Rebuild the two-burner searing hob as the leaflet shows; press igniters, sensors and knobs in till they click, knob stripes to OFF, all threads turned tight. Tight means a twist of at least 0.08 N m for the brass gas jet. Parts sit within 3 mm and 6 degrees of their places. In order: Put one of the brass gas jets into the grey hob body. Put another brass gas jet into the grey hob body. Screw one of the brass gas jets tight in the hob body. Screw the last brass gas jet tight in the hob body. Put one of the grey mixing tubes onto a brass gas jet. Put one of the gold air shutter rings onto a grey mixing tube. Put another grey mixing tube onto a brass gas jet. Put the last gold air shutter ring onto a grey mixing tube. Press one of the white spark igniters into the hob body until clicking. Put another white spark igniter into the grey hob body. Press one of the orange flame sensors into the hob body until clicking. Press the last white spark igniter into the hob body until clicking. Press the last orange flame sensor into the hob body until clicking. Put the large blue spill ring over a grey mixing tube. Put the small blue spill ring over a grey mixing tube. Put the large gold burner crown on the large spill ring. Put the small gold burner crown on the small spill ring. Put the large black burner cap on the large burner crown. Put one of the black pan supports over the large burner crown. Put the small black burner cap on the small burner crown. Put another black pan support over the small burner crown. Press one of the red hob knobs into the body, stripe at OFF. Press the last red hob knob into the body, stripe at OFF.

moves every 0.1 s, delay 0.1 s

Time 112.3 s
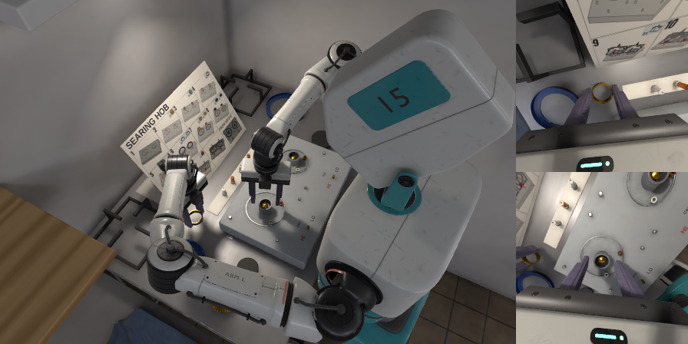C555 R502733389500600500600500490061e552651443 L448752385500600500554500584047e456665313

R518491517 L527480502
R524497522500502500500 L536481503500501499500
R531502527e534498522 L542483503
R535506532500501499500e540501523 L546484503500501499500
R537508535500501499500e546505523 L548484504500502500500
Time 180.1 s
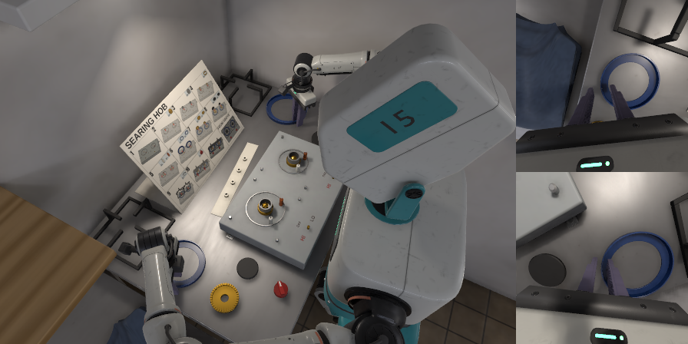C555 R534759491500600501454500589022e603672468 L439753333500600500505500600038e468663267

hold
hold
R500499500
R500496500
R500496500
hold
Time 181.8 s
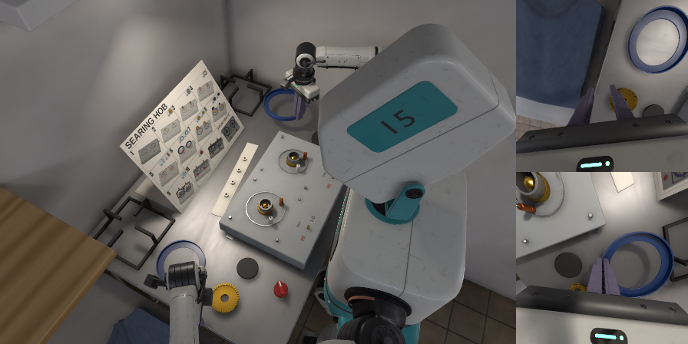C555 R533742480500600501443499582003e607670467 L460748311499600500505500600038e478658241

R494491447499489500500
R494490445499489500500
R493490445499489500500
R493491445499490500500
R493490445499490500500
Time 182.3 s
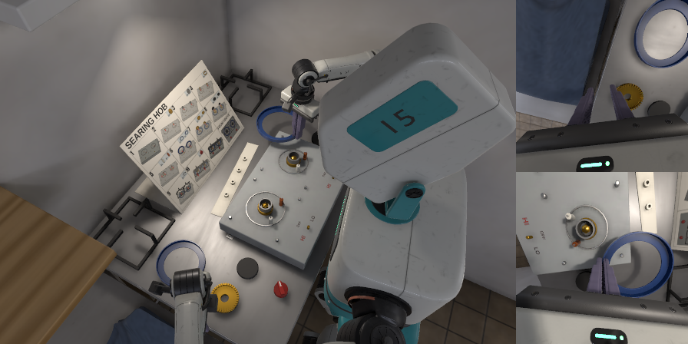C555 R530736451500600501427500568003e603670468 L462749308500600500505500600038e479659239

R494490445499489500500e467497505 Le500500501
R493490446499489500500
R493490446500489500500
R494490445499489500500 L500500500
R493490445499489500500
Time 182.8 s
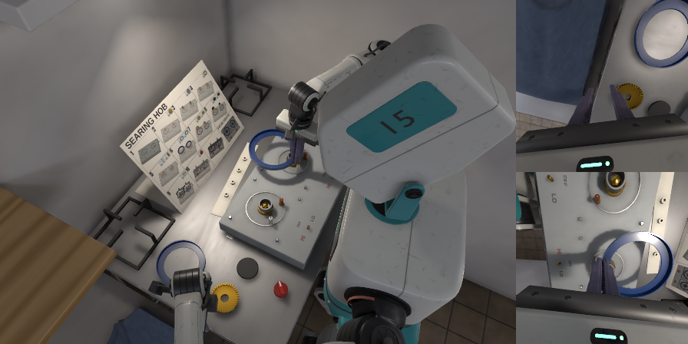C555 R526731422500600501415500552003e583669470 L462749308500600500505500600038e479659239

R493491446499490500500
R494493450499490500500e444492483
R495496455499489500500e451492481
R495502462499489500500e459497481
R496507470499490500500e468501482
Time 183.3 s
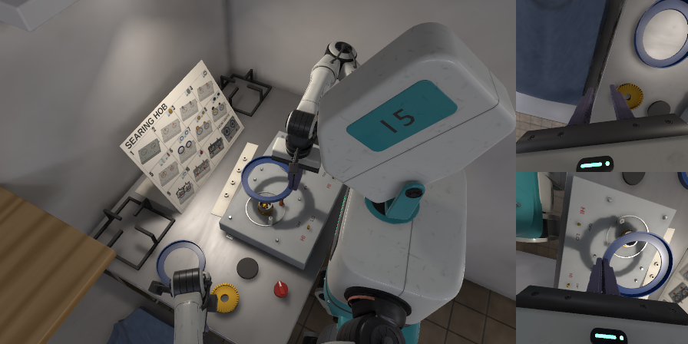C555 R523727394501600501406500534003e552665462 L462749308500600500505500600038e479659239

R497513480499493501500
R499516489500496501500
R500511496
hold
hold
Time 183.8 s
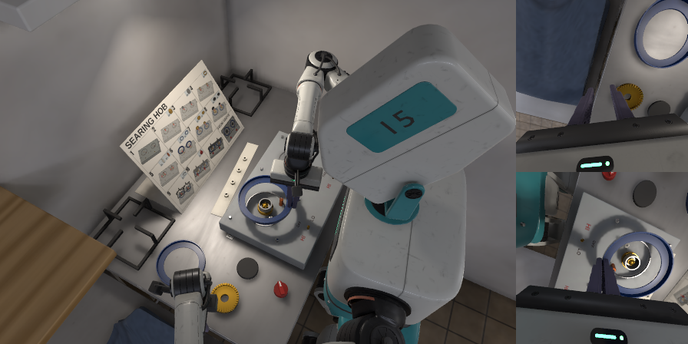C555 R522733384500600501403500523003e541668456 L462749308500600500505500600038e479659239

hold
R500511500
R500522499
R500524499
R500519500499500501500
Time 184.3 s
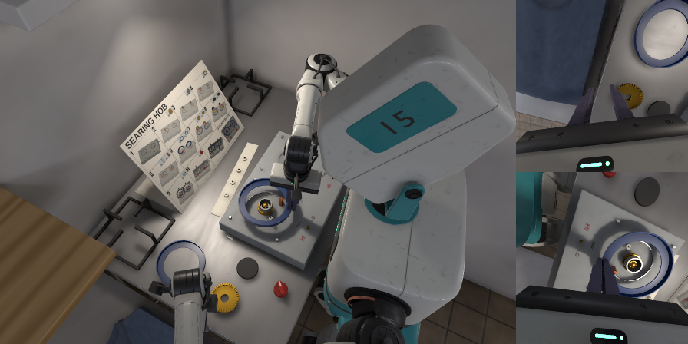C555 R522739384501600501403500523003e541672456 L462749308500600500505500600038e479659239

R500515500
R500512500
R500507500
hold
hold
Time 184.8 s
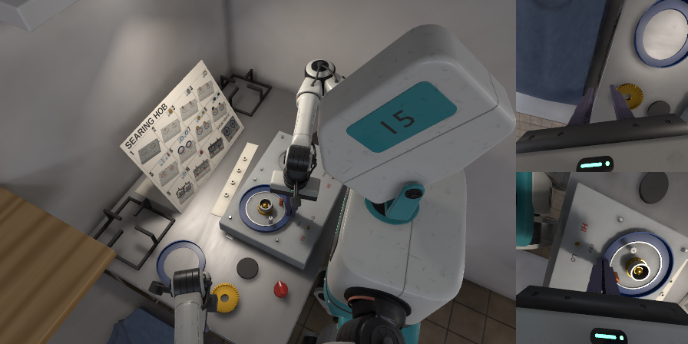C555 R522745384500600500403500523003e542675457 L462749308500600500505500600038e479659239

R500501500500500500510
hold
hold
hold
R499493500
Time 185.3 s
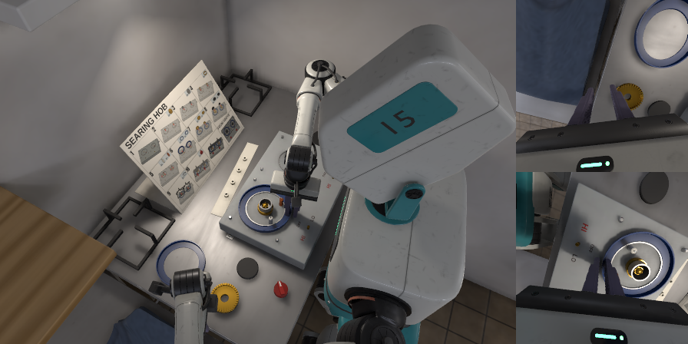C555 R522745384500600500403500523013e542675457 L462749308500600500505500600038e479659239

R499480500
R499471500500498500509
R496471499500497500500
R489478496500493499500
R480486493500488499500
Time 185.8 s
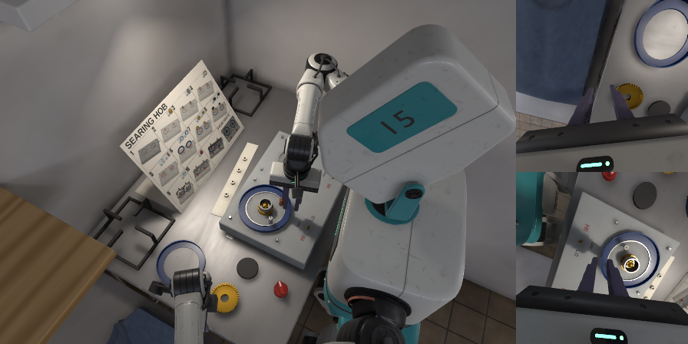C555 R520733383499600500402499520022e541670457 L462749308500600500505500600038e479659239

R470494490500486500500
R459502487500485500500e477499481
R452508484500485500500e473500475
R449510483500485501500e473505473
R448511482500484501500e474508471
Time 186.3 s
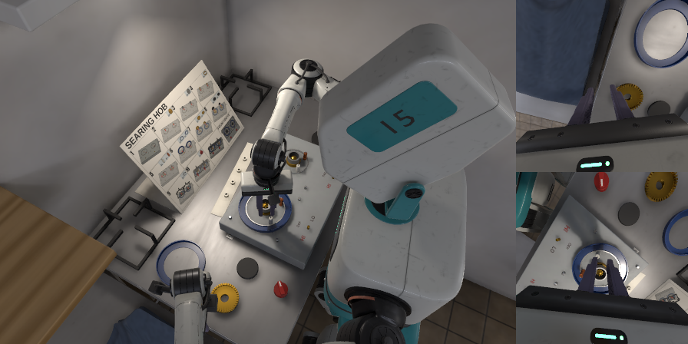C555 R500733377501600500400501493022e531668448 L462749308500600500505500600038e479659239

R448512482500484501500e476506470
R448513483500485501500
R447512483500485502500
R449513483500485502500
R452514484500485501500
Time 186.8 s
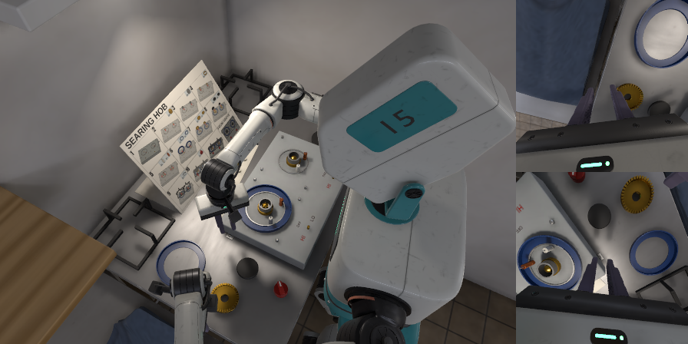C555 R472739367501600500407501464022e517671430 L462749308500600500505500600038e479659239

R459516487500485501500
R467519490500484502500
R477520493499487502500
R486522495499492501500
R493518498500496501500
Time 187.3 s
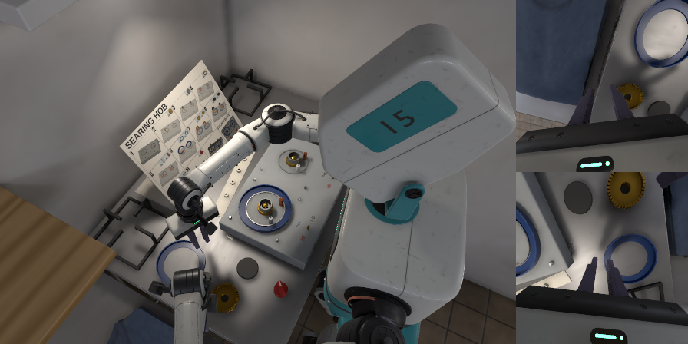C555 R454749361501600500419501441022e510676412 L462749308500600500505500600038e479659239

hold
hold
R500500500500500501500
hold
hold
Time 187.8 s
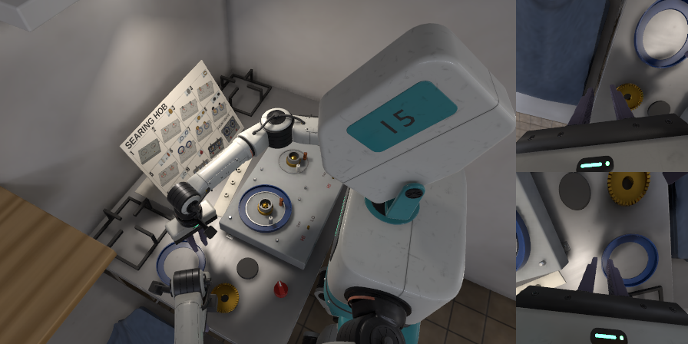C555 R453752361500600500421500439022e510678410 L462749308500600500505500600038e479659239

R501506499
R502511499
R501512499
R500509500
R500509500
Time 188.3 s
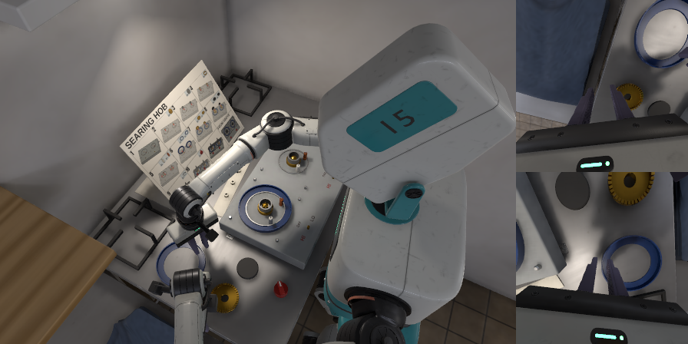C555 R454756361500600500421500439022e510680410 L462749308500600500505500600038e479659239

R500508500
R500505500
hold
R500501500500500500478
hold
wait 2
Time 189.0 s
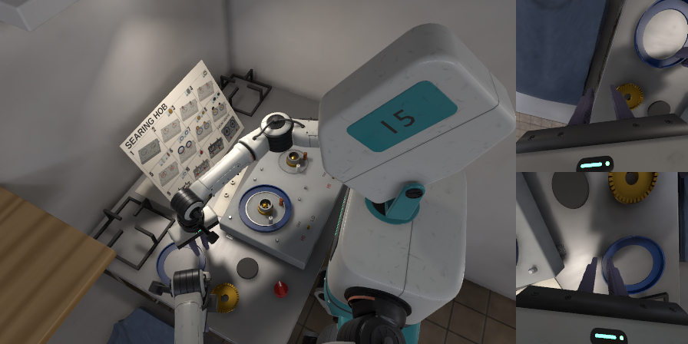C555 R454759361500600500421500439022e510681410 L462749308500600500505500600038e479659239

hold
hold
R500499500
R501489500
R501477500 L501500501500501500540
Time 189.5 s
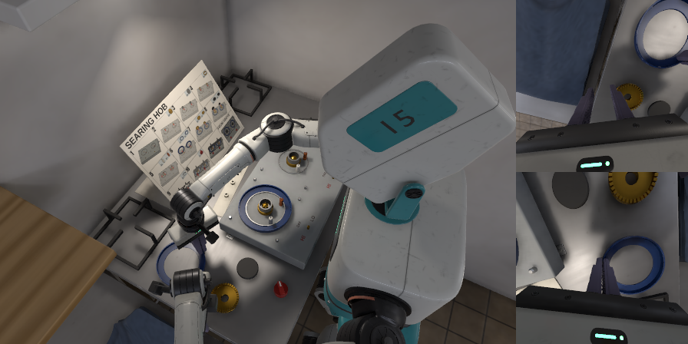C555 R454758361500600500421500439003e510681410 L462749308500600500505500600038e479659239

R502471502 L506500508500503500540
R505472506 L512501517500506500540
R512475512500499500500 L518501527500508500540
R519480520500498500500 L522502532500508500528
R526485527500498500500 L519504527500507500500
